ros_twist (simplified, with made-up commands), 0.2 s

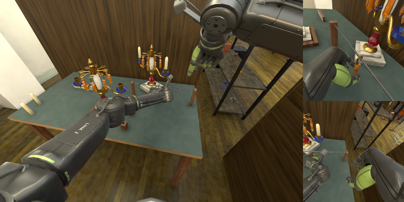R 518 -53 370, 13 22 -97, 87 -50 0, 19, tips 15 23 124, 15 71 126, 6 43 74, -10 40 66, -22 39 59. L 739 103 70, 69 -16 -71, -23 -97 -1, 13, tips 15 -27 125, 15 -66 125, 6 -43 74, -10 -40 66, -21 -39 60. Base. Head 12 42. Camera 106 17 571, 73 15 -67, 21 -98 0

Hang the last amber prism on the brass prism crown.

right_twist: {linear: {x: 0.000, y: 0.000, z: 0.000}, angular: {x: 0.00, y: 0.00, z: 0.00}}
right_gripper: {position: 0.019}
right_thumb: {thumb_x: 0.000, thumb_y: 0.000, thumb_z: 0.000}
right_index: {index_x: 0.000, index_y: 0.000, index_z: 0.000}
right_middle: {middle_x: 0.000, middle_y: 0.000, middle_z: 0.000}
right_ring: {ring_x: 0.000, ring_y: 0.000, ring_z: 0.000}
right_little: {little_x: 0.000, little_y: 0.000, little_z: 0.000}
left_twist: {linear: {x: 0.000, y: 0.000, z: 0.000}, angular: {x: 0.00, y: 0.00, z: 0.00}}
left_gripper: {position: 0.005}
left_thumb: {thumb_x: 0.001, thumb_y: -0.027, thumb_z: 0.004}
left_index: {index_x: 0.003, index_y: 0.025, index_z: -0.001}
left_middle: {middle_x: 0.000, middle_y: 0.000, middle_z: 0.000}
left_ring: {ring_x: 0.000, ring_y: 0.000, ring_z: 0.000}
left_little: {little_x: 0.000, little_y: 0.000, little_z: 0.000}
cmd_vel: {linear: {x: 0.000, y: 0.000}, angular: {z: 0.00}}
head: {pan: 0.00, tilt: 0.00}
